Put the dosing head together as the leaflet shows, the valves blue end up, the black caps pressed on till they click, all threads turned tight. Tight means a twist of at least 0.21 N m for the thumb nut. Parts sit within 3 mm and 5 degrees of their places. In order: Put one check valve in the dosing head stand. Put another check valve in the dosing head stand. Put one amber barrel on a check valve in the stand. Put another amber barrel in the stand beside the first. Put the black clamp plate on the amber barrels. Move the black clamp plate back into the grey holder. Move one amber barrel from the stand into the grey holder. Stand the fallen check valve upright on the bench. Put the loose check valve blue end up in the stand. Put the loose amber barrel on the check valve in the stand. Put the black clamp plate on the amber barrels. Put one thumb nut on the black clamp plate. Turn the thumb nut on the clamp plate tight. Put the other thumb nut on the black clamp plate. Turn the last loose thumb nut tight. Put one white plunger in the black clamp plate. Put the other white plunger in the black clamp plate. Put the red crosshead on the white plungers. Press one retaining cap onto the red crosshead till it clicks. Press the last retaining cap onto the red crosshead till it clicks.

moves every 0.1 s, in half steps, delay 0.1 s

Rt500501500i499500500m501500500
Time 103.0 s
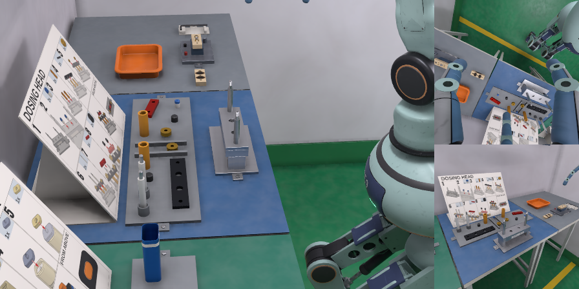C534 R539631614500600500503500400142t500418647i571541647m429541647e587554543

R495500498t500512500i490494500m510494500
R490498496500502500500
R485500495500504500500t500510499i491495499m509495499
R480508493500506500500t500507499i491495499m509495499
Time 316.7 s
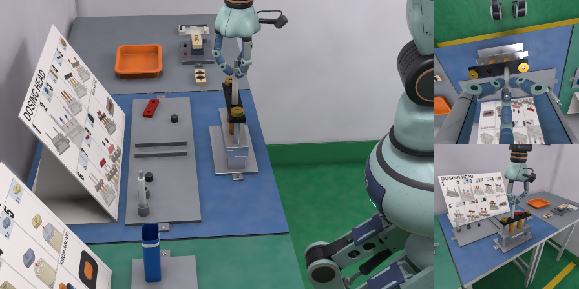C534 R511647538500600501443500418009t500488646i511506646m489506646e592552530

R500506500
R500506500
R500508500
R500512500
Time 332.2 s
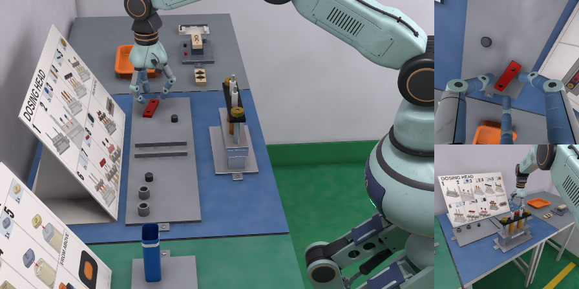C534 R458691588501600500401501514049t500468646i528516646m472516647e534600556

R493516505501506502500
hold
hold
hold
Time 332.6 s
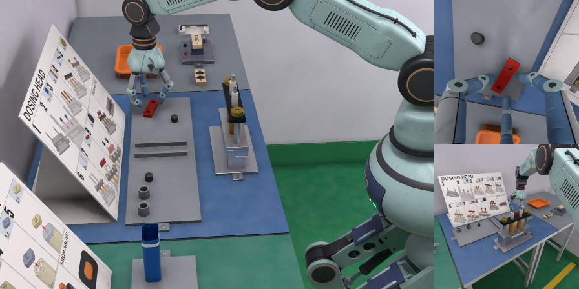C534 R457694589501600500402501518049t500468646i528516646m472516647e533604557

R497510499
R495520498
R497522499
R500518500
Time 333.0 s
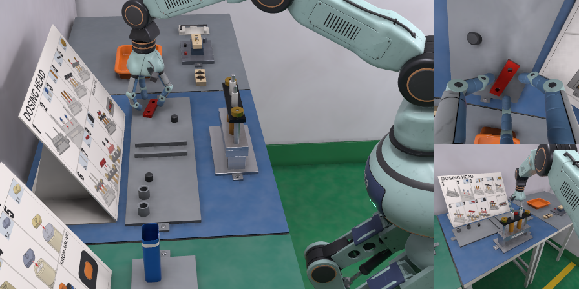C534 R456697589501600500402500518049t500468646i528516646m472516647e532605557

R500516500
R500512500
R500506500
hold
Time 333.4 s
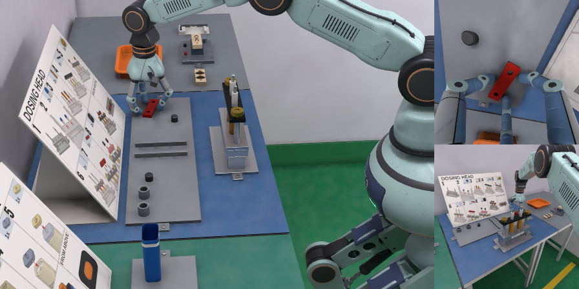C534 R456700589500600500402500518049t500468646i528516646m472516647e531607558

Rt500504500i496498500m505497500
hold
Rt500504500i496498500
Rt500504500i496498500m505497500
Rt500504500i496498500
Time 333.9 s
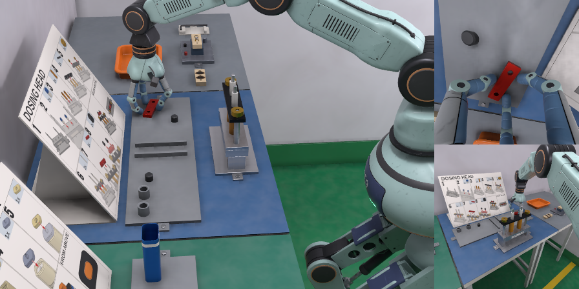C534 R456700589500600500402500518041t500472646i525514646m476514647e531607558

Rt500504500i496498500m504497500
Rt500499500i496498500m505497500
Rt500499500i496497500m501500500
Ri496497500m499500500
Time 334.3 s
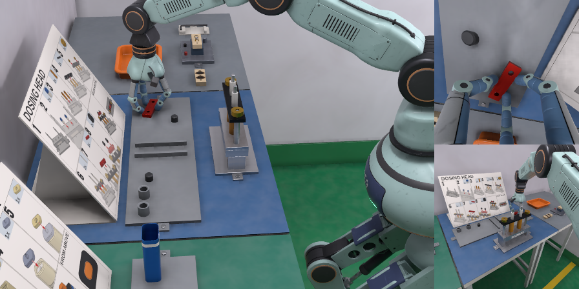C534 R456700589500600500402500518033t500474647i521512647m480512647e531607558

Ri496497500
Ri496497500
Ri499499500m501500500
Rt500505499i496497498m506497498
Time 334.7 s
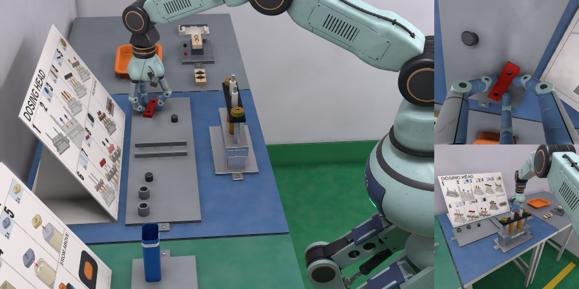C534 R456700589500600500402500518032t500473647i517510647m479512647e531607558

Rt500507498i494496497m508495497
Ri494496497
Rt500507498i495495497
Ri497495498m502497499
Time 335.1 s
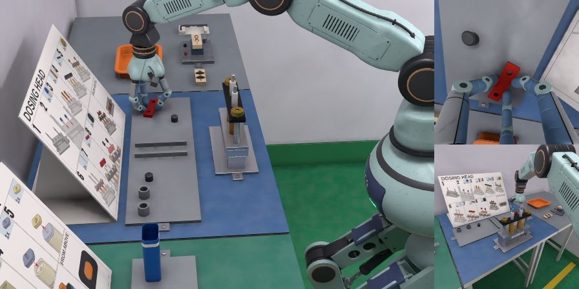C534 R456700589501600500402500518025t500474647i514510646m484510645e531607558

Rm501496499
Ri498495499
R500500500
R500494500
R500486500i499494498
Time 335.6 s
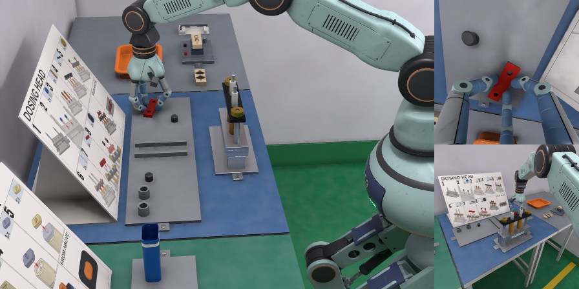C534 R456700589501600500402501518025t500474647i513510646m484510645e531607558

R502476499
R505470496
R513460488500498500500
R522450480500494500500m500496499
